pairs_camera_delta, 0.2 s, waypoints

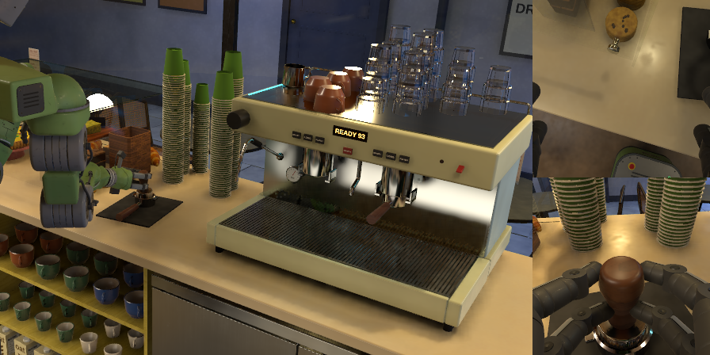R -421 4 2214, 51 2 86, 83 24 -50, 26, tips 19 -21 146, 18 22 146, -18 14 145, -18 -14 144. L -691 -120 2071, 8 68 73, 96 15 -24, 126, tips 18 74 147, 18 -74 147, -18 -74 147, -18 74 147. Camera 901, 6 -94 -35

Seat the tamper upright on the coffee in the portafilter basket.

R: position x=+4 y=+3 z=+6 rotation rx=-3.2 ry=-0.9 rz=+2.0 grip=-15 thumb thumb_x=-1 thumb_y=+29 thumb_z=-14 index index_x=+0 index_y=-42 index_z=-24 middle middle_x=+1 middle_y=-30 middle_z=-16 ring ring_x=+1 ring_y=+28 ring_z=-15 | L: position x=+0 y=+0 z=+0 rotation rx=+0.0 ry=+0.0 rz=+0.0
